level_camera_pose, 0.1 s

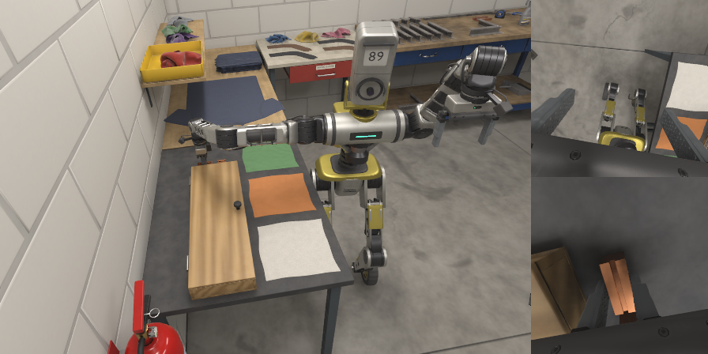R -337 942 1308, 0 100 0, -15 0 99, 28. L 481 505 759, 0 100 0, -100 0 -2, 110. Base. Camera 1793, -3 62 78, 100 5 0
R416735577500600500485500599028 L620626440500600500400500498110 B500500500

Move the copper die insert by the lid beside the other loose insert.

R416735577500600500485500599038
